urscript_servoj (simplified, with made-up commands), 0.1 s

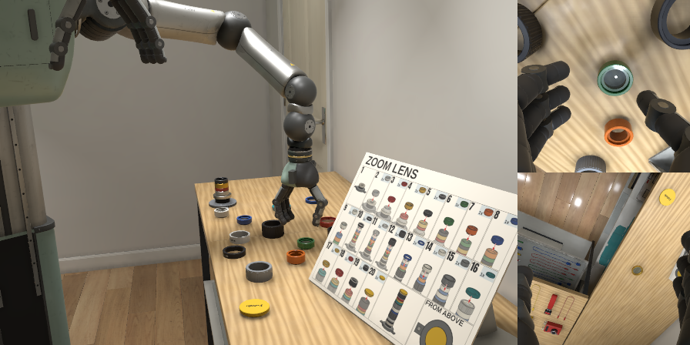R joints 135 -1 -115 82 -71 48 81, 515 45 1348, 0 0 -100, 0 100 0, 126, tips 0 -75 145, 23 74 147, 0 74 147, -23 74 147. L joints 14 84 -45 90 -58 -5 -67, 348 582 923, 0 -1 -100, 93 36 0, 60, tips 0 40 145, 23 -38 147, 0 -38 146, -23 -38 147. Torso joints 922. Base. Camera 1275 -298 1363, -75 61 -24, 64 77 -5
right: servoj([2.3555, -0.0255, -2.0154, 1.4301, -1.2359, 0.8381, 1.4203])
right: rq_move(0)
right: set_thumb([0.000, -0.075, 0.145])
right: set_index([0.023, 0.074, 0.147])
right: set_middle([0.000, 0.074, 0.147])
right: set_ring([-0.023, 0.074, 0.147])
left: servoj([0.2365, 1.4660, -0.7886, 1.5670, -1.0161, -0.0897, -1.1766])
left: rq_move(133)
left: set_thumb([0.000, 0.040, 0.145])
left: set_index([0.023, -0.038, 0.147])
left: set_middle([0.000, -0.038, 0.146])
left: set_ring([-0.023, -0.038, 0.147])
set_torso([0.922])
set_base([0.000, 0.000, 0.0000])

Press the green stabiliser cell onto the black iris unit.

right: servoj([2.3562, -0.0234, -2.0129, 1.4343, -1.2363, 0.8369, 1.4230])
left: servoj([0.2784, 1.3694, -0.7797, 1.4788, -1.0575, -0.1442, -1.2244])
left: rq_move(132)
left: set_index([0.023, -0.037, 0.146])
left: set_middle([0.000, -0.038, 0.147])
left: set_ring([-0.023, -0.038, 0.146])
set_base([0.000, 0.000, -0.0004])
